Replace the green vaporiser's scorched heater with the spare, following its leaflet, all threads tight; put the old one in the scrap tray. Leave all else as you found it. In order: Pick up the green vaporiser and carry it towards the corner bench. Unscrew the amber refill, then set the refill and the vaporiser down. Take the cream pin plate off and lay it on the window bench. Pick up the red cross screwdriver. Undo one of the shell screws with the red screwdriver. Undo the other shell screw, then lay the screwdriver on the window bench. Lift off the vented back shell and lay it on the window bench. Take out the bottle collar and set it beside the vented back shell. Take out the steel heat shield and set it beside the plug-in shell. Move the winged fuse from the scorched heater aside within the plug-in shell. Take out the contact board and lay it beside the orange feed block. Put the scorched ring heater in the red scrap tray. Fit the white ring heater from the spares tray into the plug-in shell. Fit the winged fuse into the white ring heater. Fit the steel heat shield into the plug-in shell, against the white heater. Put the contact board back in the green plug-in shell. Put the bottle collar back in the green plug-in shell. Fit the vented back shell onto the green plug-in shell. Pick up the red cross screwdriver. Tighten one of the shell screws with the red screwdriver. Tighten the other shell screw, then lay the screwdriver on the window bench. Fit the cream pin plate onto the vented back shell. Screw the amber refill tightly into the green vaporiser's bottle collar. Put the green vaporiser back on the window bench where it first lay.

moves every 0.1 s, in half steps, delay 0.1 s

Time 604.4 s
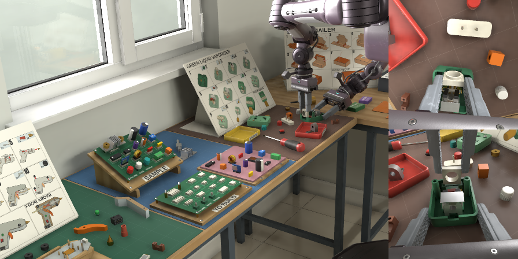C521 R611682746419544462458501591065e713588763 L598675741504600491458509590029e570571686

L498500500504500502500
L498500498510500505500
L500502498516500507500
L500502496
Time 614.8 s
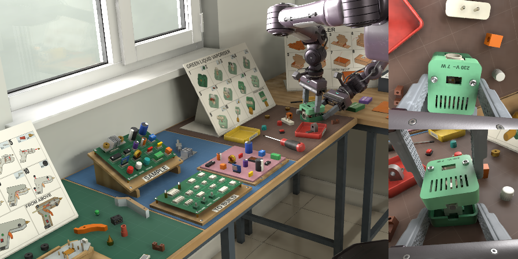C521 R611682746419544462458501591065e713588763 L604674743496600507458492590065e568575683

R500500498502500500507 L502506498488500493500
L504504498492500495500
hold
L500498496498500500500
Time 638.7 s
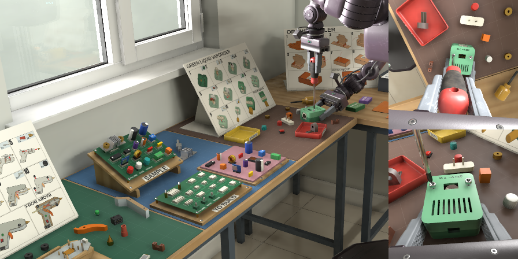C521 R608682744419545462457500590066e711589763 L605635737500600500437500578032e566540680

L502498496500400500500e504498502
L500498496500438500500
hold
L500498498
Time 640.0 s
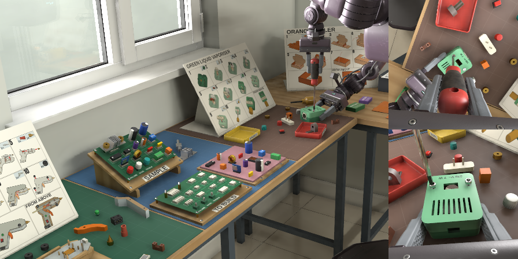C521 R608682744419545462457500590066e711589763 L606636736500600499405500530032e566540680

L500504498500582498500e510480501
L498504496500598498500
L498502496500602498500
L498502496500602498500e516474501
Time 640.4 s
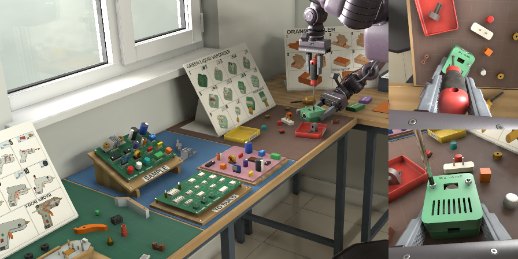C521 R608682744419545462457500590066e711589763 L605637736499600500439500579032e568535680

L498502496500602500500
L498502496500602500500
L498502498500600500500e524476504
L498502498498600500500
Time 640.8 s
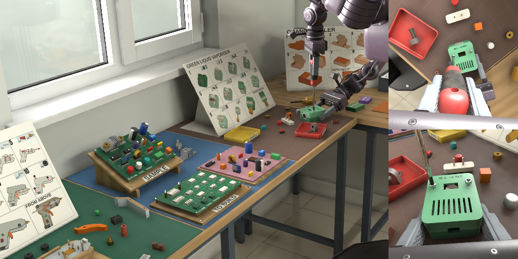C521 R608682744419545462457500590066e711589763 L605637737500600500512500599032e572528680

L498502498498602500500
L498502498500602502500e532474504
L498502498500602502500
L496502498500602502500
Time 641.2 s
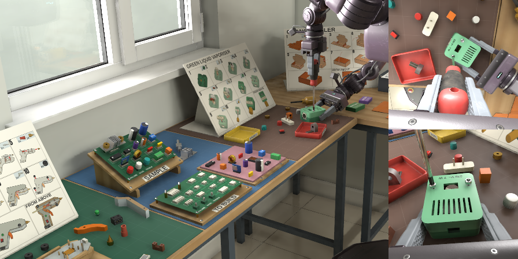C521 R608682744419545462457500590066e711589763 L605637737500600500578500562032e578523680

L496502498500602502500e514496507
L498502498500600502500e504506506
L498502500500600502500e502508506
L498502500500600502500e508504507
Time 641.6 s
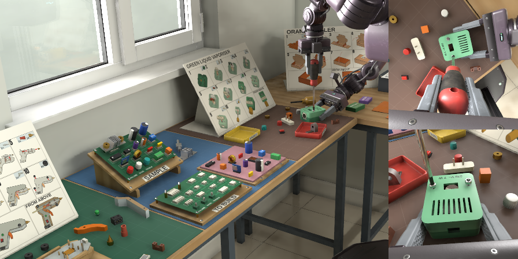C521 R608682744419545462458500591066e711589763 L605637738501600500599499489032e579522680

L498502500502600502500e510502507
L498502498502600502500e504504504
L498502498502602502500e502506506
L498502500502600502500e506502504
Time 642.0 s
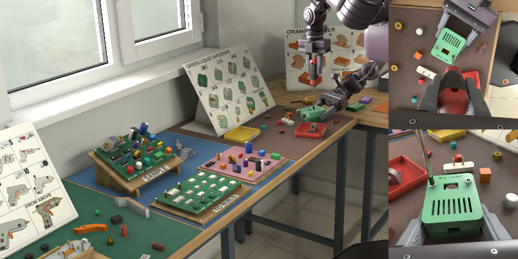C521 R608682744419545462458500591066e711589763 L606637738501600499563499422032e580522681

L498502500502600502500e506502504
L500502498502602502500e502504504
L500502498504600500500
L498502498504600500500e518488501
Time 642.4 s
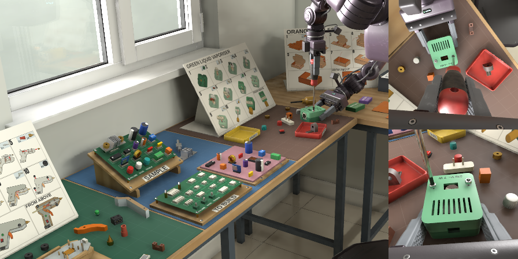C521 R608682744419545462458500591066e711589763 L606637737500600498490498400032e581521681

L500502498502594500500
L500502500502558500500
hold
hold
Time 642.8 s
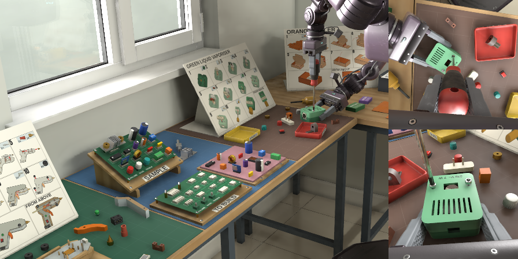C521 R608682744419545462458500591066e711589763 L606637737500600498440499420032e585518681

L500502500504500500500
hold
hold
L500494500
L500488500504492500500
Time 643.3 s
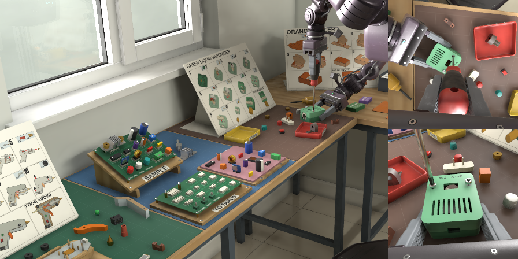C521 R608682744419545462458500591066e711589763 L606637737500600498439499420032e585518681

L500486502504454500500
L500492500502412500500
L498498498500394500500
L500500498500392500500
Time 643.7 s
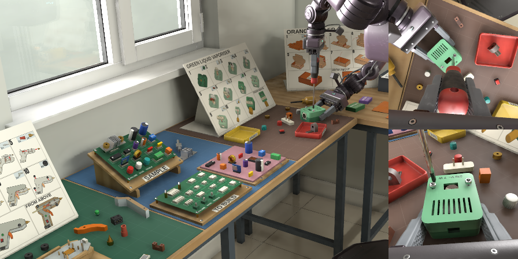C521 R608682744419545462457500590066e711589763 L606635738500600500481500402032e580521680

L500500500500392500500
L498498500500394500500
L498498498500394500500
L498498498502392502500
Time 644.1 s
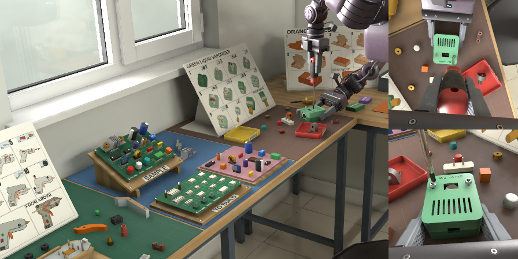C521 R608682744419545462457500590066e711589763 L606635738500600499559500420032e573529680

L496498498502392502500
L496500498500392500500e486528503
L498500498500392500500
L498498498502394500500
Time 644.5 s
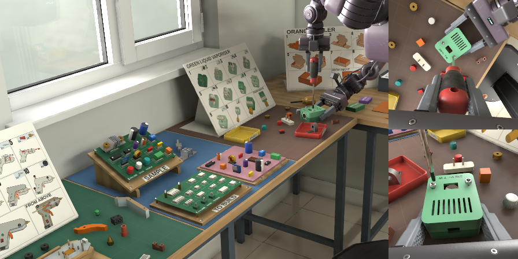C521 R608682744419545462457500590066e711589763 L605635738500600500600500491032e569535681

L498498496502394500500
L498498496500392500500
L498498496500392500500e498510502
L498500494500392500500e500500500
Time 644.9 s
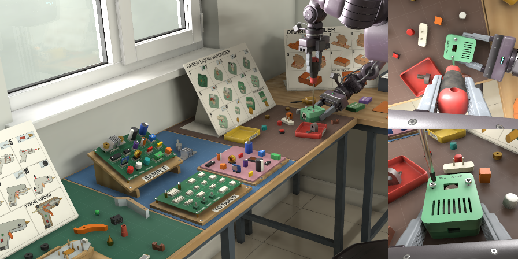C521 R608682744419545462457500590066e711589763 L605635738500600500574500567032e566540680

L498498494500392500500e502496500
L500498494500392500500e502502502
L500498494500394500500e502500502
L500500494500392500500e500504502
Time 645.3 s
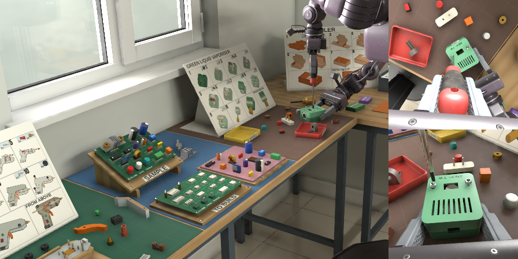C521 R608682744419545462457500590066e711589763 L605635738500600500500500600032e566540680

L500498496502392500500e502502502
L502498496502392500500e502504502
L502498496500392500500e502502502
L502498496500400500500e502502502
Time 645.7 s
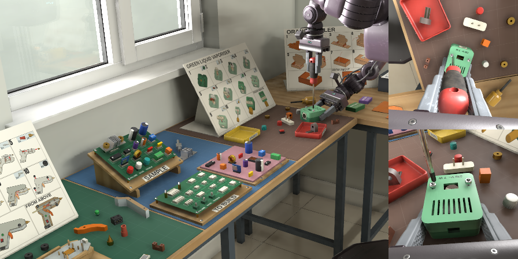C521 R608682744419545462457500590066e711589763 L605635737500600500426500567032e566540680

L500498496500438500500
hold
hold
L500498498500500500500
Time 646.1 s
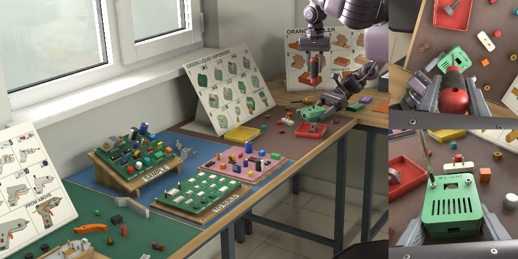C521 R608682744419545462457500590066e711589763 L605635737500600500406500535032e566540680

L500500496
L500504494
L500506494
L500508496
L498508496500506500500e506498504
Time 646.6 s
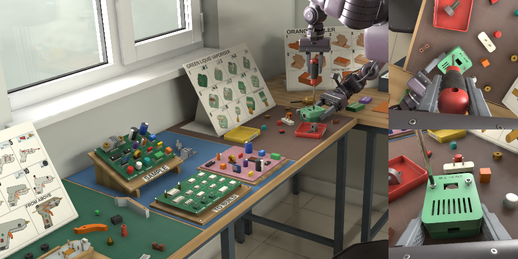C521 R608682744419545462457500590066e711589763 L605636737500600499406500535032e566541680

L498506498502546500500e508488503
L498506498502588500500
L498506500500604500500e516476503
L498504500500608500500
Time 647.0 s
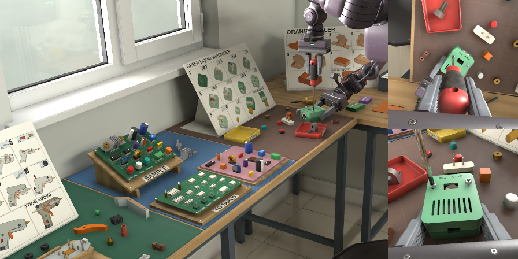C521 R608682744419545462457500590066e711589763 L605637736500600499431500572032e568537680

L498504500502608500500
L498504498502608500500e522472504
L498504500500610500500
L500504500500610500500
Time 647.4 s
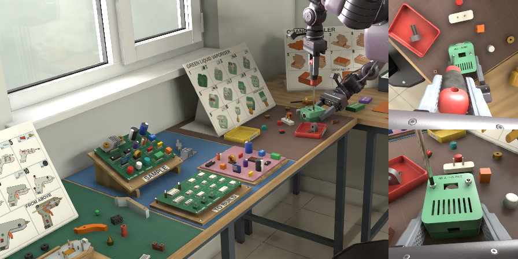C521 R608682744419545462457500591066e711589763 L605637737500600499495501600032e571532680

L500504500502608500500e530472504
L500504498502608500500
L500504500502610500500
L500504500502610502500
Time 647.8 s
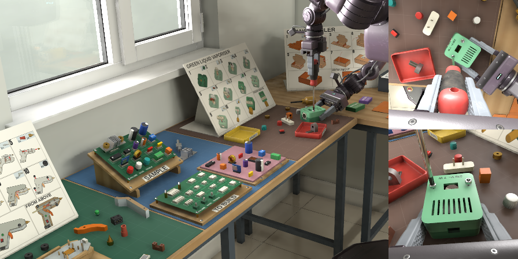C521 R608682744419545462458500591066e711589763 L605637738500600499578500563032e578524681

L502504500502608502500e516494505
L500504498502608500500e506504504
L500504498502608500500e504502504
L500504498502608500500e506502504
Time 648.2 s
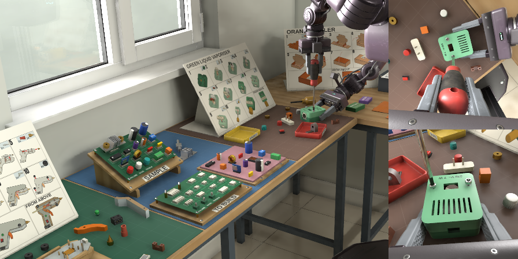C521 R608682744419545462458500591066e711589763 L605637738500600499599499485032e580522681

L500504498502608500500e506502504
L500504498502610500500e500506504
L502504496502610500500e498506504
L500504496502608500500e502504502
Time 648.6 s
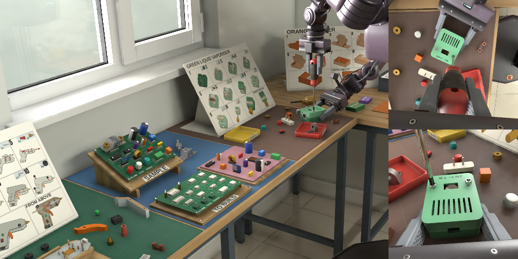C521 R608682744419545462458500591066e711589763 L606637738500600499555499417032e581522681

L500504496502608500500e502502502
L500504496502608500500e498504502
L500504496502608500500
L498504496502602500500
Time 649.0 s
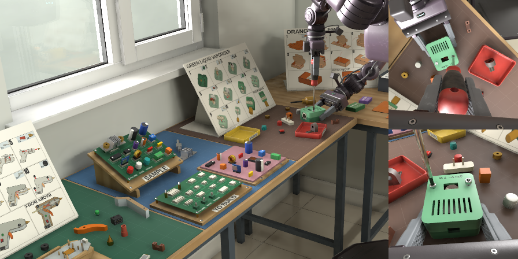C521 R608682744419545462458500591066e711589763 L606637737500600499476499403032e582521681

L500504498502564500500
L500504498502522500500
hold
hold
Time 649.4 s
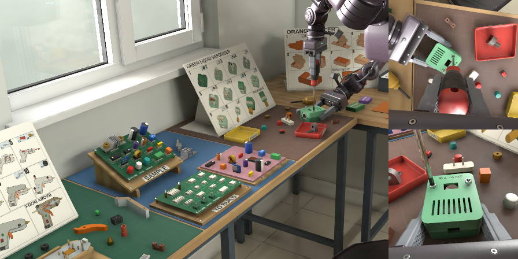C521 R608682744419545462458500591066e711589763 L606637737500600499442499419032e584519681

L500496498
L500488498502492500500
L500488500502454500500
L500494500502414500500
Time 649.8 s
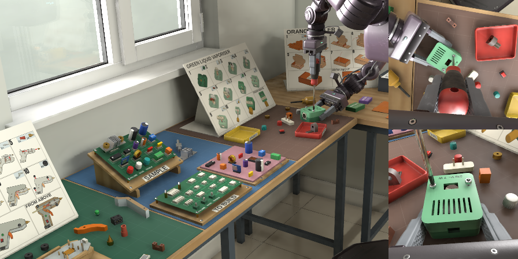C521 R608682744419545462457500591066e711589763 L606636737500600500455500411032e583519680

L500498500500396500500
L498498500500392500500
L498498500502392500500
L498498500500394500500
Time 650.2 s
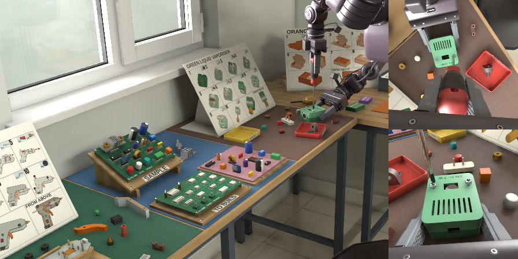C521 R608682744419545462457500590066e711589763 L606635738500600500535500406032e575525680

L498500498500394500500
L498500498500392502500
L498498498500392502500
L498498498502392500500
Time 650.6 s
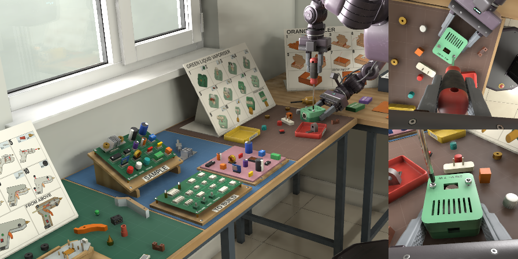C521 R608682744419545462457500590066e711589763 L605635738499600499593500462032e571533681

L498500496502392500500
L496500496500392500500e488530503
L498498496500392500500
L498498496500394500500e492520501
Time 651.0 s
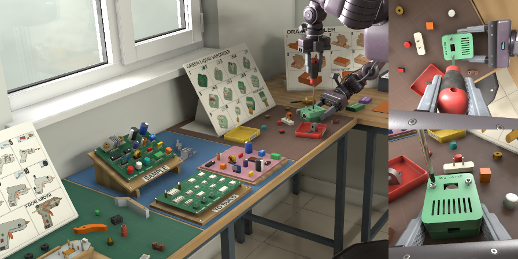C521 R608682744419545462457500590066e711589763 L605635738500600500590500543032e566539680

L498498494500394500500e500506502
L498498494500392500500e498506500
L498498494500392500500e500502500
L500500496500392500500e504496502
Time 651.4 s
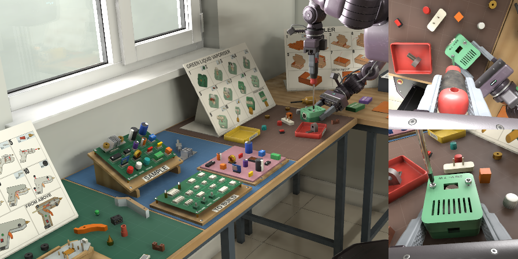C521 R608682744419545462457500590066e711589763 L605635737500600500529500596032e565540680

L500498496500392502500e502500502
L502498494500392502500e502502502
L502498494500392500500e500502500
L500498494502392500500e500502500
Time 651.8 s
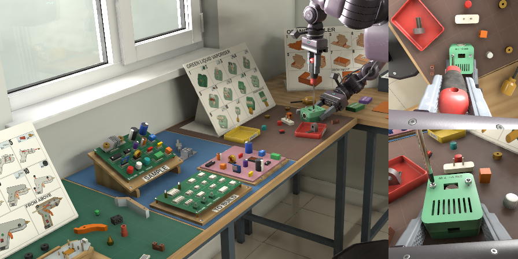C521 R608682744419545462457500590066e711589763 L605635737500600499448500586032e566540680

L500498496502392500500e500504502
L502498496500400500500e504496502
L502500496500440500500e508490503
L500500498500480500500
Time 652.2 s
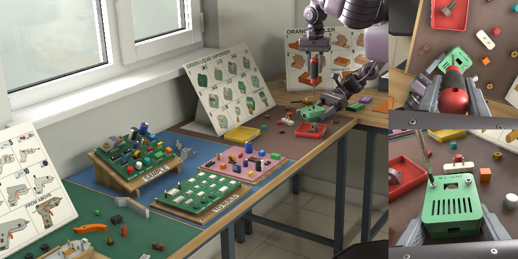C521 R608682744419545462457500590066e711589763 L605636737499600500406500534032e566539680

hold
hold
L500500496
L500504494
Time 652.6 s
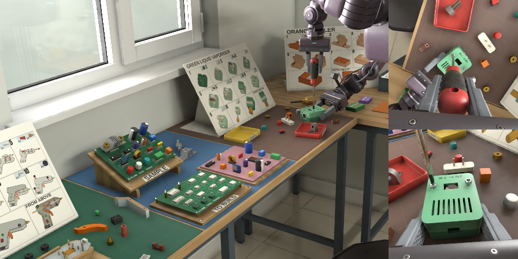C521 R608682744419545462457500590066e711589763 L605636737500600499406500533032e566539680

L500506494
L498508496500506500500
L498506498500542500500
L498504498500580498500
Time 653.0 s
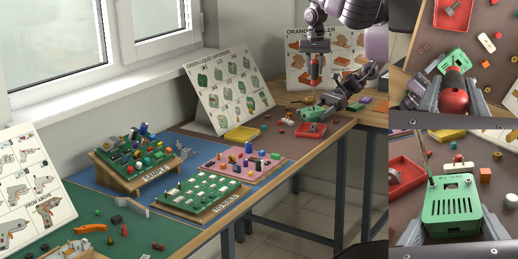C521 R608682744419545462457500590066e711589763 L605637736499600499411500546032e567539680

L498504498500598500500e514476501
L498502498500602500500
L498502500500600500500e520472504
L498502500500600500500
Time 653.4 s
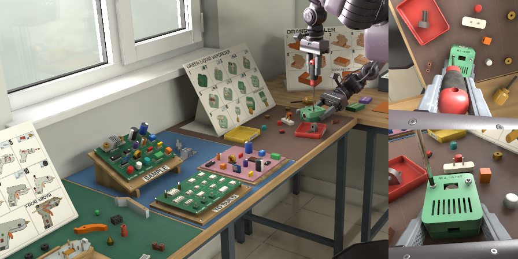C521 R608682744419545462457500590066e711589763 L605637737500600499458500591032e569535680

L498502500500602500500
L500502500502602500500e526474504
L500502500502600500500
L500502500502600500500
